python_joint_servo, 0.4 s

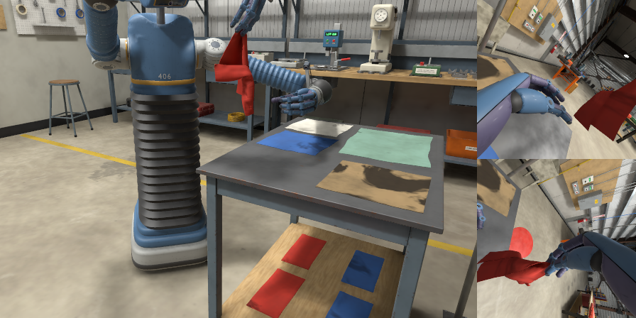R joints 122 -1 -90 70 -116 98 -132, 822 175 1166, 13 -45 -88, 99 14 7, 0, tips 14 35 143, 24 46 144, 6 46 142, -11 42 137. L joints 58 63 -47 101 125 -20 36, 818 303 968, 14 -99 -9, -99 -14 0, 30, tips 15 -19 144, 23 -64 142, 6 -64 142, -11 -65 138. Torso joints 236. Camera 1753 -79 1141, -91 25 -34, 26 97 2
right.servo_j([2.137, -0.017, -1.567, 1.215, -2.031, 1.709, -2.296])
right.gripper.move(0.000)
right.move_thumb(0.014, 0.035, 0.143)
right.move_index(0.024, 0.046, 0.144)
right.move_middle(0.006, 0.046, 0.142)
right.move_ring(-0.011, 0.042, 0.137)
left.servo_j([1.013, 1.101, -0.822, 1.755, 2.184, -0.345, 0.631])
left.gripper.move(0.030)
left.move_thumb(0.015, -0.019, 0.144)
left.move_index(0.023, -0.064, 0.142)
left.move_middle(0.006, -0.064, 0.142)
left.move_ring(-0.011, -0.065, 0.138)
torso.move(0.236)

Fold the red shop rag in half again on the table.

right.move_thumb(0.016, 0.044, 0.143)
right.move_index(0.022, 0.039, 0.140)
right.move_middle(0.006, 0.043, 0.141)
left.servo_j([1.014, 1.100, -0.822, 1.755, 2.184, -0.345, 0.631])
left.move_ring(-0.011, -0.065, 0.137)
